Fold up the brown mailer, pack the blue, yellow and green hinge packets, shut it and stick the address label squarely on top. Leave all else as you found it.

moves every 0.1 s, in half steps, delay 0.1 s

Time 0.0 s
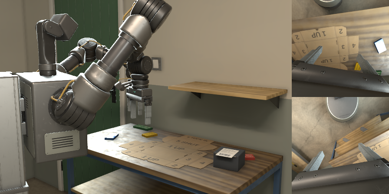C509 R494570574500600500451500587110e504470518 L483588697500600500451500587110e422504696

hold
B503500505
B512500518
B524501536
L502504507 B535502552
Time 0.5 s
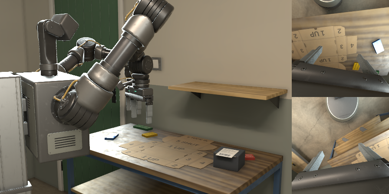C509 R496569581500600501446500584110e511470526 L479587703500600501446500584110e419504700

R505504513 B541502560
L500506508 B543502563
B543502563
B537502556
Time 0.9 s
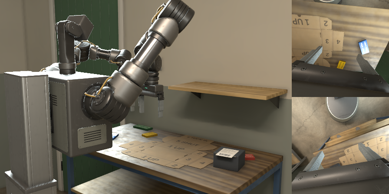C509 R505570611500600500431500573110e529470558 L465588727500600500431500573110e406504711

B529501544
B518501526
R500498494 L500496494 B507500510
L503494491
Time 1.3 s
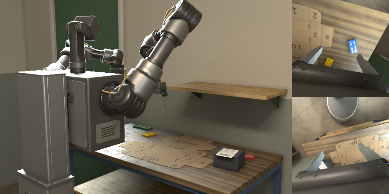C509 R507570626500600499425500566110e536470575 L456589738500600499425500566110e400504716

hold
hold
R500500503
hold
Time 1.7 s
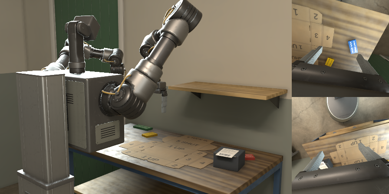C509 R507570624500600500425500566110e535470574 L457588736500600500425500566110e400504716

R500500500
hold
hold
hold
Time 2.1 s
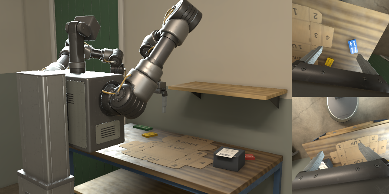C509 R507570624500600500425500566110e536470574 L457588736500600500425500566110e400504716

R534506491503524506500 L492502473510524501500
R567512479506550511500 L485502444518550501500
R586516469507564515500 L486502431524564501500
R583520469509566517500 L494504436528568499500
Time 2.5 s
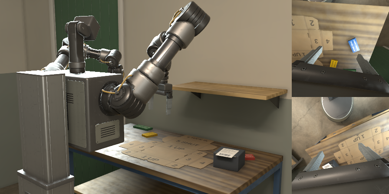C509 R518572621494600504447493585110e546476564 L454588728501599511447491584110e395501715

R580530474512574520500e586572413 L499512446532574495500e481484493
R578536486512580522489e582584412 L505518455532580492500e484490496
R578546497513586524500e578602419 L517520453534586491500
R582556510515592522462 L533518448538592489500
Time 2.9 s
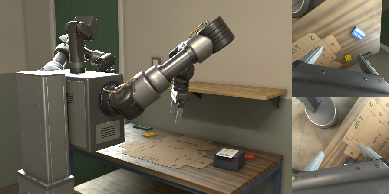C509 R534579617484597519504481598103e564493546 L456592717518594530500469595110e393499714

R590566534516600521500 L550518445544600492500
R596568559515606520460 L565520446547604495500
R601566588514608514469 L583530454550602503500e558546514
R603560612513610512460 L595538464554600513500e581550508
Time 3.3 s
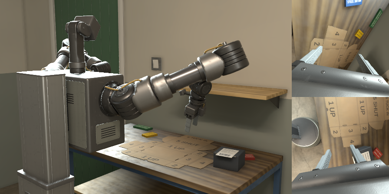C509 R554593628493592539573478565046e572510544 L469596706546581536559442556110e400507717

R590554623512604514471 L607546475554590524500e603548496
R572554622509598517468 L614552482553582534500e616546483
R549556614505592521500 L616556486549576544500e624536466
R529558603500584523500 L610554492543568547500e622524451
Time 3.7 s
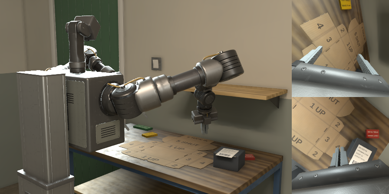C509 R571605652511591541599488499000e572517567 L492607701549580535587452488110e423516714

R515556592498578523500 L606546491538560547500
R512548580495570520500 L599536489532554545500
R524530570495564511500 L594522485526548542500
R535514559497558503500 L585514484521540536500
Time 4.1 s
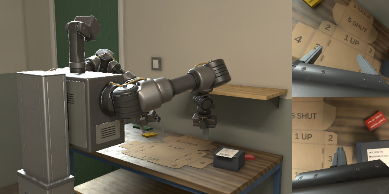C509 R576616668517594530586501449000e565527591 L513615699537585538583489445110e447519700

R525516538499536499500 L552522489512526522500
R507526515 L517530497
R499526504 L499528501
R494518503501500499500 L497520500
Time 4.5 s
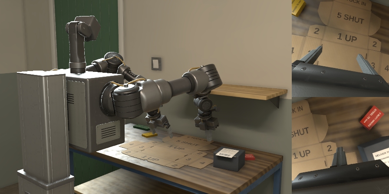C509 R579620673522594526576500435000e561531598 L520620697532587538576500435110e454523694

R496510502 L500510500
hold
hold
R500498500
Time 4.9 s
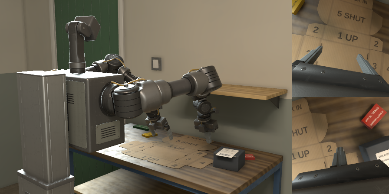C509 R579622673522594526576500435000e561532598 L520621697532587538576500435110e455525694

hold
hold
R499516501 L499528501
R499534501499498501500 L497560500
R499546501 L497576500500498500500e510564504
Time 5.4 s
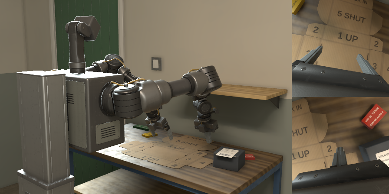C509 R579624673522594526576500435000e561535599 L520625697532587538576500436110e455529695

R500544503 L499570501e506564506
R499542501 L499552501e502548504
R497538500 L497534500e500532503
R499522501 L499524499
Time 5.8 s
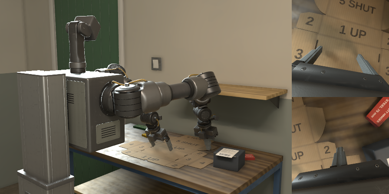C509 R579633674521594526577500436000e561541601 L520638698532587538577500436110e456540695

R499508501 L499522499
L499524499
L499524499497500503500
hold
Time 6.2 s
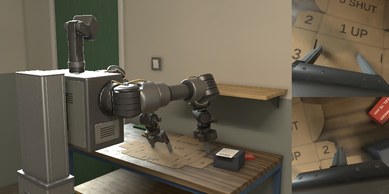C509 R578635674522594526577500436000e560541601 L520639698533586540577500436110e456540695

hold
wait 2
R504504504
R506504506
hold
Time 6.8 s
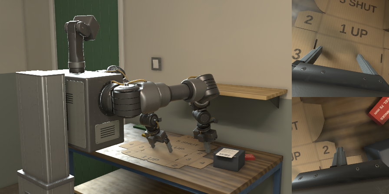C509 R578635674522594526577500436000e560542601 L520639698533586540577500436110e456540695

hold
hold
R500522503497498497500
R499536504494498494500
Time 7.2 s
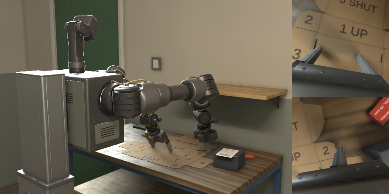C509 R578636674522594526577499436000e560543602 L520639698533586540577500436110e456540695

R497532506496500496500 L499526499
R497516509
R493508510
R492504511
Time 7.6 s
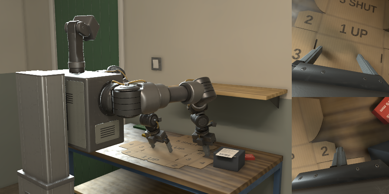C509 R577640675524594524577496436000e557545605 L520639698533586540577500436110e456540695

hold
R497500506
R497494506
R497490506503500503500
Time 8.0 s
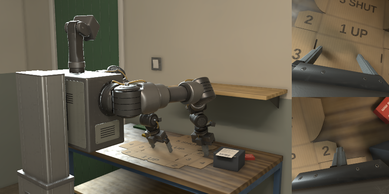C509 R577639675525594524577496436000e557545605 L520639698533586540577500436110e456540695

R496482507510498513500
R493474510517498522500
R489470514522500529500e537486450
R485470516523500531500
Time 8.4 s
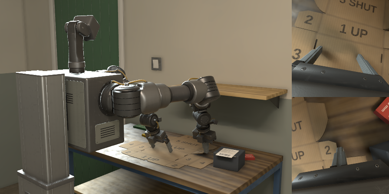C509 R576634676513593534576512436000e563543598 L520639698533586540577500436110e456540696

R481472520525498529500
R478476523525498529500
R471478527525498529500
R467480532522500526522
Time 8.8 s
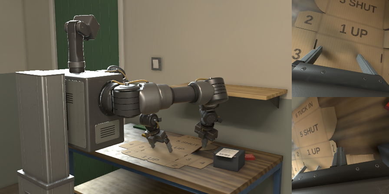C509 R570627680492586551571541442000e568544588 L520639698533585540577500436110e456540696

R470488532513500518500
R478492526506500508540
R486498517501500501538
R496500507500500500540
